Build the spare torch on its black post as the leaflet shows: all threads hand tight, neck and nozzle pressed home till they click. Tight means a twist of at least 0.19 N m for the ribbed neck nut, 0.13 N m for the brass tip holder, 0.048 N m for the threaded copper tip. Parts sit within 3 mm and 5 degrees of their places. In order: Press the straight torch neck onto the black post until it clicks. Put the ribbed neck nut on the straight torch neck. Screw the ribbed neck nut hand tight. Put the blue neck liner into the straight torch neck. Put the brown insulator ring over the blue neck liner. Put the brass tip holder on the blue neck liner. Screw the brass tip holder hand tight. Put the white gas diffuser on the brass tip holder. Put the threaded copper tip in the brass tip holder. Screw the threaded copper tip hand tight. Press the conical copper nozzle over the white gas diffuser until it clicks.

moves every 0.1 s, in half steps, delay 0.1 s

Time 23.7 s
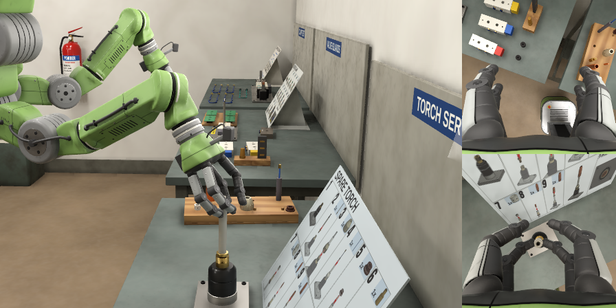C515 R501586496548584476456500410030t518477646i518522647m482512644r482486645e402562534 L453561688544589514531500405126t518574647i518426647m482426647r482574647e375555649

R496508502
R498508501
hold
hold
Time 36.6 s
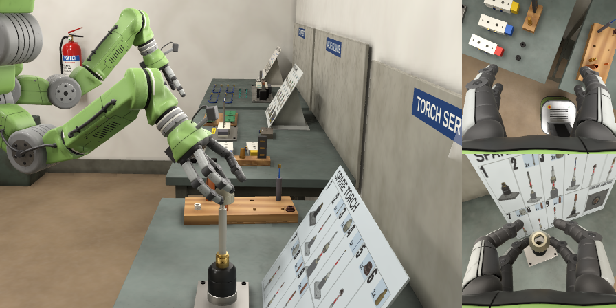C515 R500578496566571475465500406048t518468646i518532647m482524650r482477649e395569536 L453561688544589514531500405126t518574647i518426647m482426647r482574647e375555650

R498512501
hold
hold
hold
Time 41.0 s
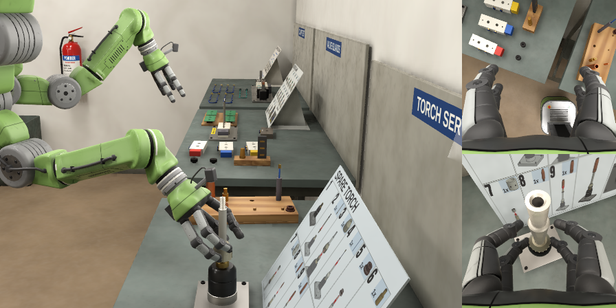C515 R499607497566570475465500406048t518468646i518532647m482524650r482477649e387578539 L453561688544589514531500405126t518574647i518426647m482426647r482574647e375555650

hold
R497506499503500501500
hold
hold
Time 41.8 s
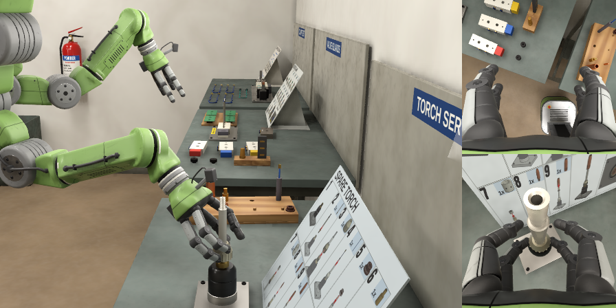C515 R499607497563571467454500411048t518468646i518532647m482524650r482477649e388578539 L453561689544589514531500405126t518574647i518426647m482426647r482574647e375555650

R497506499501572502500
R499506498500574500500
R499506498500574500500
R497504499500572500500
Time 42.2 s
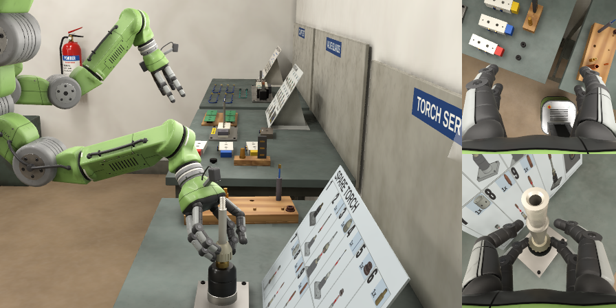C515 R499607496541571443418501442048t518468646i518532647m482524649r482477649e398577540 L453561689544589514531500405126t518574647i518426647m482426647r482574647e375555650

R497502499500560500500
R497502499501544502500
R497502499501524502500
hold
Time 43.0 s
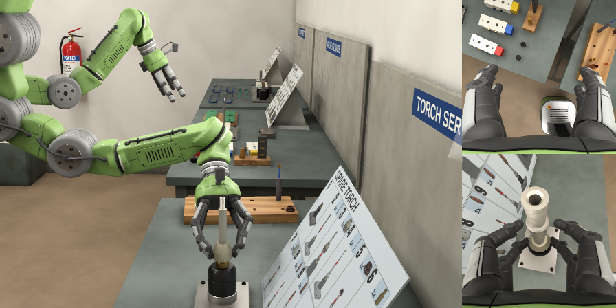C515 R498607496512571431401500483048t518468646i518532647m482524650r482477649e414572541 L453561689544589514531500405126t518574647i518426647m482426647r482574647e375555649

Rm500514500r500486500
Rm500511499r500488499
Rm500503498r500496498
Rm500499498r500500498
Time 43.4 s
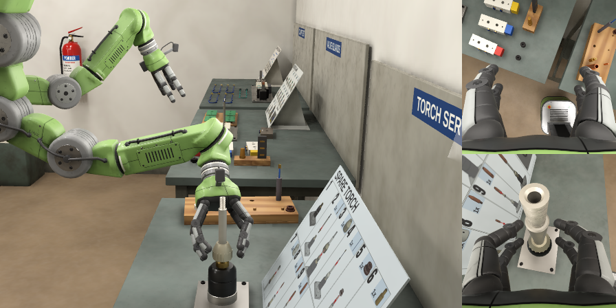C515 R498608495512571431401500484048t518468646i518532647m482539649r482462649e414572541 L453561688544589514531500405126t518574647i518426647m482426647r482574647e375555649

Rm500497498
hold
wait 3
R497488499500490500500t500497500i500503500m500499500r500501499
R497474499500476500500
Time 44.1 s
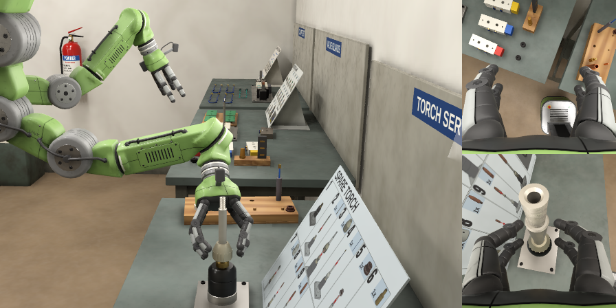C515 R498608496512571431401500483048t518468646i518532647m482536647r482464647e414572541 L453561689544589514531500405126t518574647i518426647m482426647r482574647e375555649

R498448496511464504500
R501428493527456509500
R506440488546448522500
R509470487561440535500
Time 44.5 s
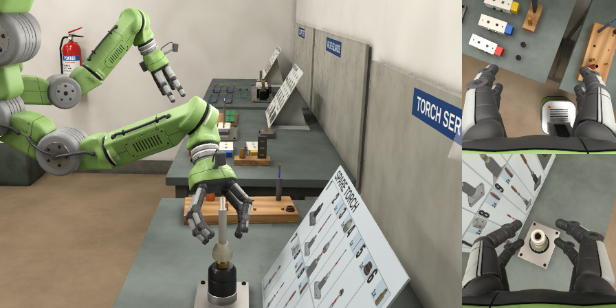C515 R499597495525580445409500458053t518465646i518535647m482535647r482465646e409570539 L453561689544589514531500405126t518574647i518426647m482426647r482574647e375555649

R514490491558430543500
R513498496548424544500
R512504501539432545500
R510506502534446548500
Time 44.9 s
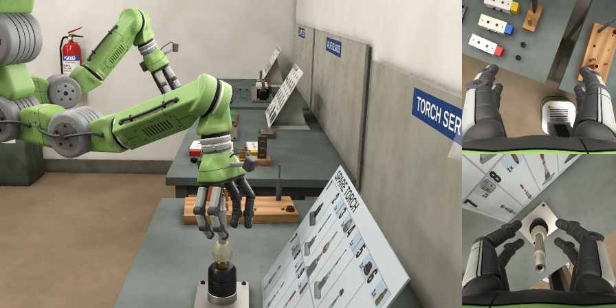C515 R501597495513598488441498420054t518465646i518535647m482535647r482465646e421557528 L453561688544589514531500405126t518574647i518426647m482426647r482574647e375555650

R508510503529452551500
R506524504521456548500
R505534506516456543500
R502546508509458529500
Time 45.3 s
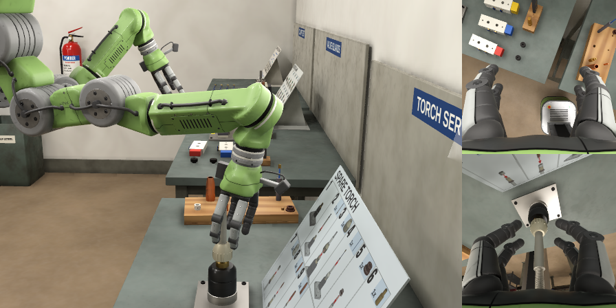C515 R502601496478597506471499404054t518465646i518535647m482535647r482465646e441539519 L453561688544589514531500405126t518574647i518426647m482426647r482574647e375555649

R500552509504460513500
R497548508499468503500
R498528505499474498500
R497514504498482496500
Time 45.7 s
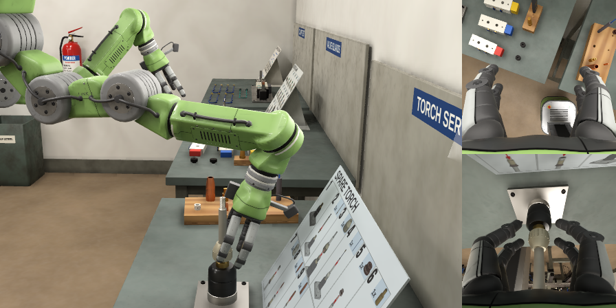C515 R502611497467594502496500400054t518465646i518535647m482535647r482465646e451536519 L453561688544589514531500405126t518574647i518426647m482426647r482574647e375555649

hold
hold
hold
R498498501t500504500i500496500m500498500r500503500
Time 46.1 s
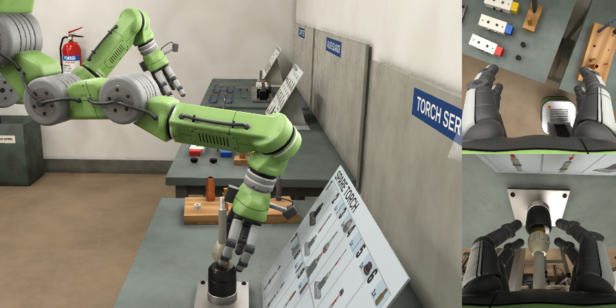C515 R502612497468595499502500400054t518465646i518535647m482535647r482465646e450537520 L453561688544589514531500405126t518574647i518426647m482426647r482574647e375555649

Rm500489501r500510502
Ri500497500m500484498r500515499
Rm500484498r500515498
Rm500484496r500516496
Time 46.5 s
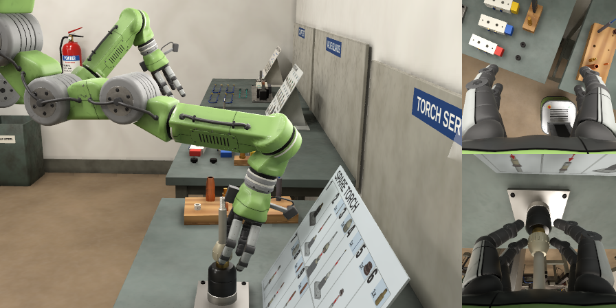C515 R502612497468595499502500400047t518469646i518532647m482525647r482474647e450537520 L453561688544589514531500405126t518574647i518426647m482426647r482574647e375555649

Rm500484496r500517495
Rm500483494r500517494
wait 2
R497496499500518500500m500484495
R497496495500540500500e505512482 Le503498501
R495496489500562500500
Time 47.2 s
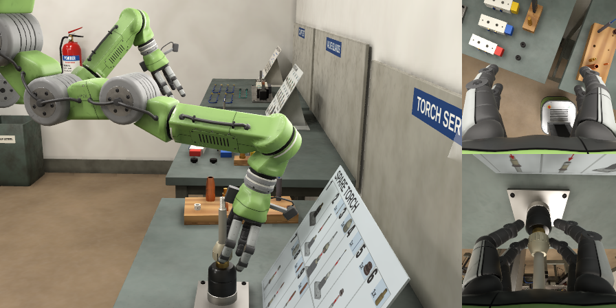C515 R502612497468595500498500400047t518469646i518532647m482523646r482476646e450538520 L453561688544589514531500405126t518574647i518426647m482426647r482574647e375555649

R493496486500578500500
R490496485500588500500
R487496486500590500500
R486496489500588500500
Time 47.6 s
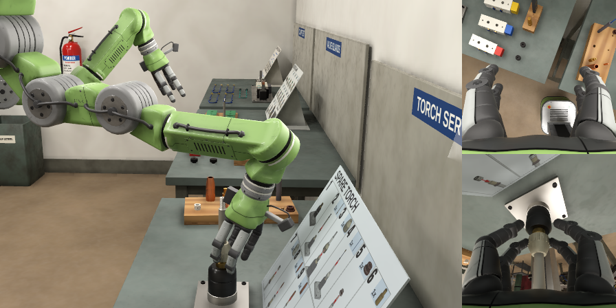C515 R502612495472595516449500414047t518469646i518532647m482523646r482476646e448542514 L453561688544589514531500405126t518574647i518426647m482426647r482574647e375554649

R485496492500588500500
R483496493500588500500
R482496495499588498500
R481496498499590498500
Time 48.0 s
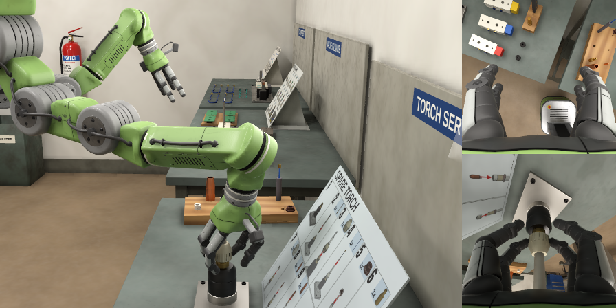C515 R499612493487595529408499460047t518469646i518532647m482523647r482476646e439552511 L453561688544589514531500405126t518574647i518426647m482426647r482574647e375554649

R480496501502590499500
R481498502502588499500
R482498504502588499500
R482496509500588500500
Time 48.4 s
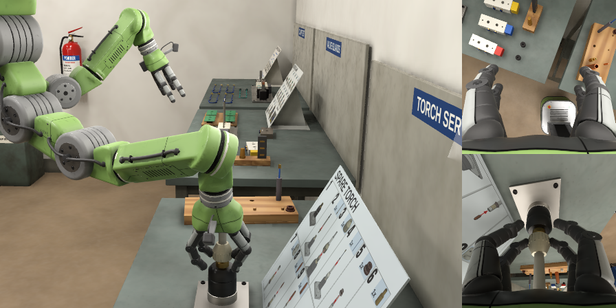C515 R497612493507595531402500522047t518469646i518532647m482523647r482476646e427566513 L453561688544589514531500405126t518574647i518426647m482426647r482574647e375554649

R483496510500590500500
R486496513500590500500
R487496515502588499500
R490496516502588499500
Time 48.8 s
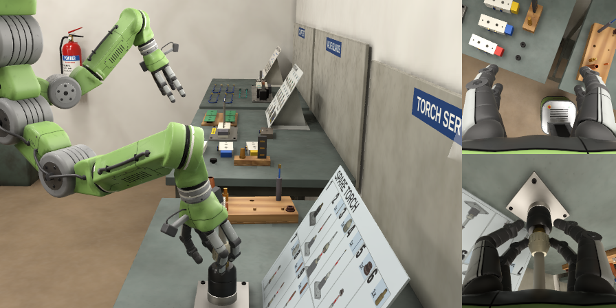C515 R494612494524595521434501575047t518469646i518532647m482523647r482476646e416577520 L453561688544589514531500405126t518574647i518426647m482426647r482574647e375554649

R493496517502588499500
R495496518500590500500
R497496517500590500500
R500496518500590500500
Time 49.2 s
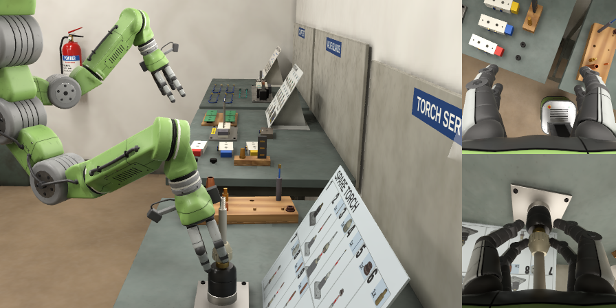C515 R493612497532595503490500600047t518469646i518532647m482523647r482476646e409583527 L453561688544589514531500405126t518574647i518426647m482426647r482574647e375554649

R503496516500590500500
R505496515499588498500
R507496514499588498500
R511496513499590498500
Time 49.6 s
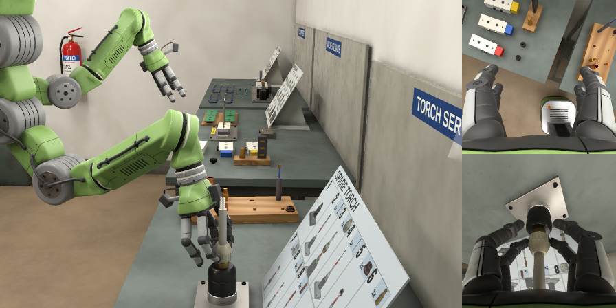C515 R494612500528595483551501586047t518469646i518532647m482523647r482476646e409585532 L453561688544589514531500405126t518574647i518426647m482426647r482574647e375554649

R511496510502590499500
R513496509500590500500
R514496507500588500500
R513496505499586498500
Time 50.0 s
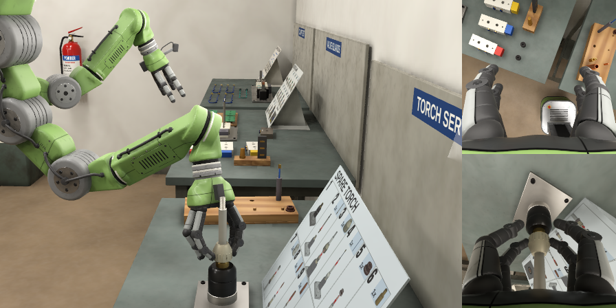C515 R496612502513595470592500539047t518469646i518532647m482523647r482476646e418582534 L453561689544589514531500405126t518574647i518426647m482426647r482574647e375554649

R512496501499582498500
R509496500500564500500
R506496499500542500500
R502496499500520500500
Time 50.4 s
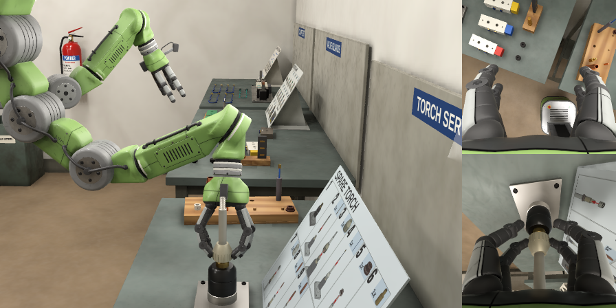C515 R499612502495594468599500485047t518469646i518532647m482523647r482476646e429576534 L453561688544589514531500405126t518574647i518426647m482426647r482574647e375554649

R498496501500508500500
hold
hold
Rm500487496r500512496
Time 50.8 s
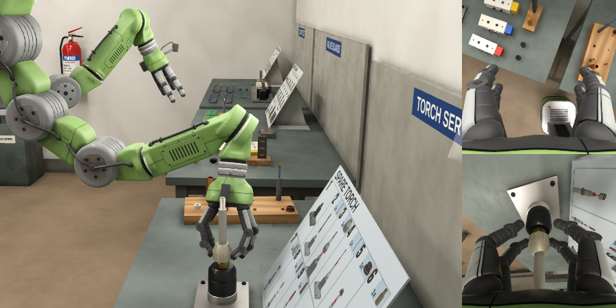C515 R499612502492595468597500475047t518469646i518532647m482523647r482476646e431575533 L453561688544589514531500405126t518574647i518426647m482426647r482574647e375554649

R496496502500496500500m500496499r500504499
R494496501500482500500t500499500i500501500m500501500r500499500
R490496503500462500500t500498500i500502500m500501500r500499500
R485496501500440500500t500497500i500503500m500502500r500498500
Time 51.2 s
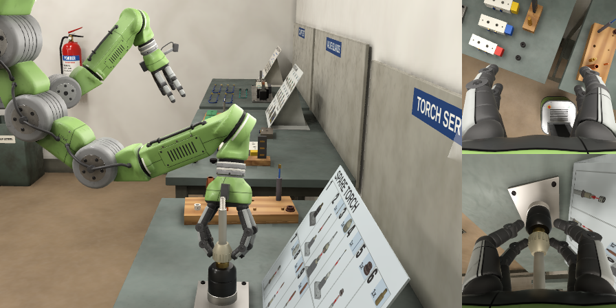C515 R499612502494595468599500483047t518469646i518532647m482524647r482475646e430575534 L453561688544589514531500405126t518574647i518426647m482426647r482574647e375554649

R482498500500422500500t500497500i500503500m500502500r500498500
R480500496500414500500t500495500i500505500m500507500r500494500
R480500496500412500500t500498500i500502500m500512499r500492500
R483500493500412500500m500510499
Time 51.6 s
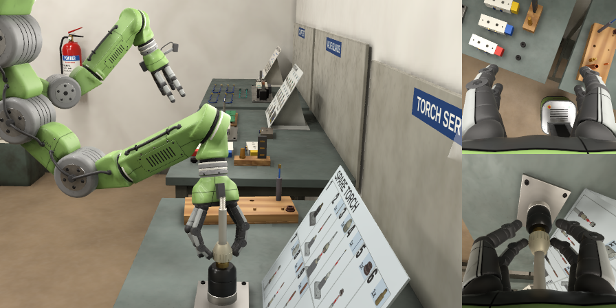C515 R496612502512595470593500537055t518464646i518536647m482529647r482471647e420581534 L453561689544589514531500405126t518574647i518426647m482426647r482574647e375554649

R484498490500410500500t500501500i500499500m500505500
R487498486500412500500
R489500485500412500500
R490500485500412500500m500499500
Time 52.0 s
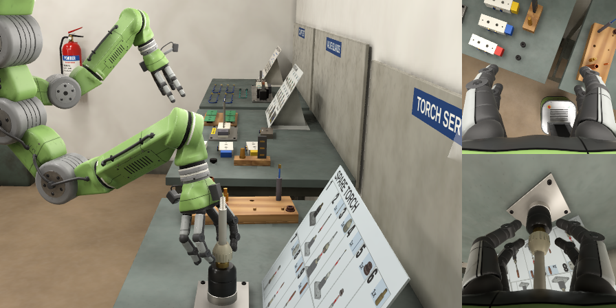C515 R494612500527595483553500585055t518465646i518536647m482536647r482465646e410584533 L453561689544589514531500405126t518574647i518426647m482426647r482574647e375554649

R492498484500412500500
R496498482500412500500
R499498483499410498500
R501500484500410500500
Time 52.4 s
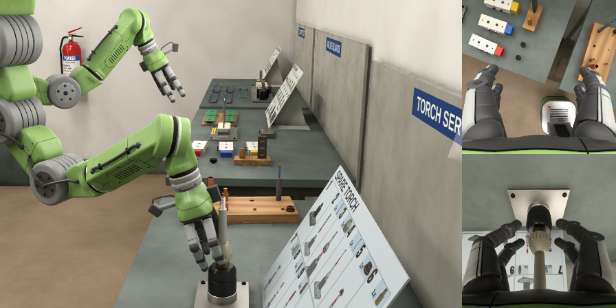C515 R493612497532595502493500600055t518465646i518535647m482535647r482465646e409583528 L453561688544589514531500405126t518574647i518426647m482426647r482574647e375554649

R503498483500412500500
R506496484500412500500
R509496487500410500500
R512498488499410498500
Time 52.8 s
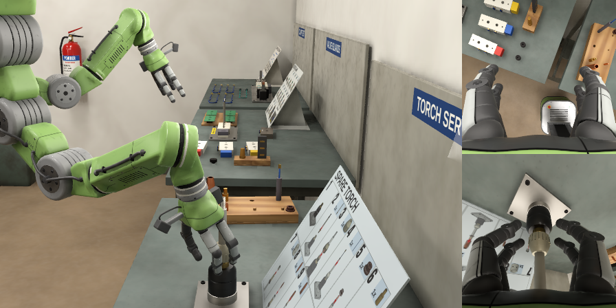C515 R494612494525595521436500577055t518465646i518535647m482535647r482465646e415578521 L453561688544589514531500405126t518574647i518426647m482426647r482574647e375554649

R512498492499412498500
R513498494500412500500
R514496498500410500500
R515496499499410498500
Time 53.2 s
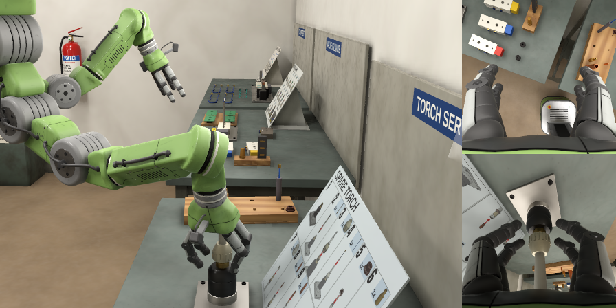C515 R497612493507594532403499524055t518465646i518535647m482535647r482465646e426568514 L453561688544589514531500405126t518574647i518426647m482426647r482574647e375554649

R514496502499412498500
R513496505499412498500
R512496507499412498500
R511498510499412498500
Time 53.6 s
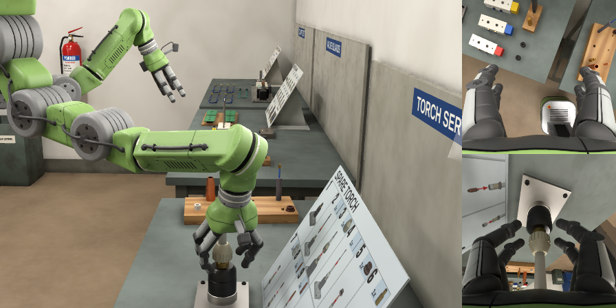C515 R500612493487594531407500462055t518465646i518535647m482535647r482465646e438554510 L453561688544589514531500405126t518574647i518426647m482426647r482574647e375554649

R511496510497412499500
R509496514497410499500
R508498516499412498500
R506498517500414500500
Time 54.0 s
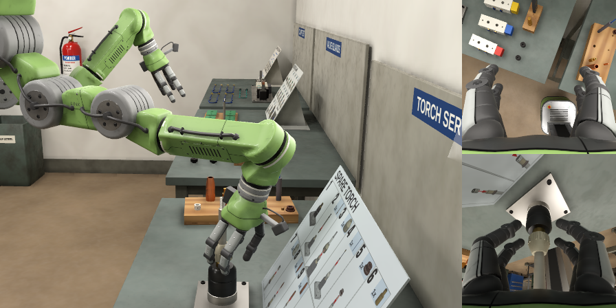C515 R502612495472595517448500415055t518465646i518535647m482535647r482465646e447543513 L453561688544589514531500405126t518574647i518426647m482426647r482574647e375554649

R503496516500418500500
R500496513499436498500
R496498511499458498500
R495498504500478500500
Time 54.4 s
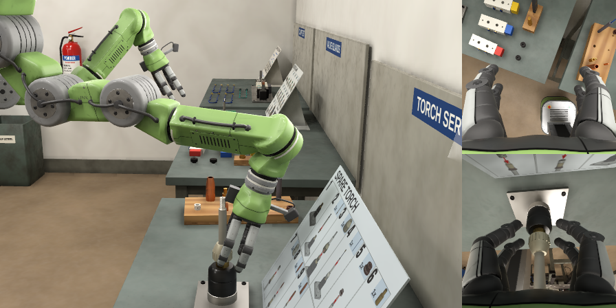C515 R503612497468595501496500400055t518465646i518535647m482535647r482465646e450539519 L453561688544589514531500405126t518574647i518426647m482426647r482574647e375554649

hold
hold
hold
Rt500504500i500496500m500491500r500509500
Rm500490502r500509502
